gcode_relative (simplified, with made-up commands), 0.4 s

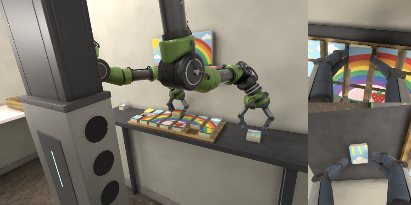R 439 -393 60, 0 0 -100, -2 100 0, 54, tips 0 -36 145, 12 35 147, -12 35 146. L 493 -6 59, 22 11 -97, 0 -99 -11, 45, tips 0 31 145, 12 -31 147, -12 -31 147. Base. Camera -329 -454 408, 77 57 -29, 57 -82 -10

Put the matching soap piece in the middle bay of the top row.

T1 G91 G1 X0.0 Y0.0 Z0.0 A0.0 B0.0 C0.0 S53.8
T2 G91 G1 X1.0 Y0.8 Z0.1 A0.0 B0.0 C0.0 S30.2
